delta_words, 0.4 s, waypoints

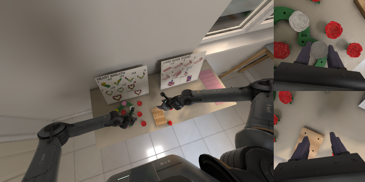R 207 785 183, -23 96 19, 64 0 77, 57. L -32 850 82, 24 94 23, 81 -6 -59, 44. Base. Camera 893, 0 93 36, 100 0 0

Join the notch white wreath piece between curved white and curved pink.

R right 0 L right 1 down 2 tipaway 1 close 10 B500500500
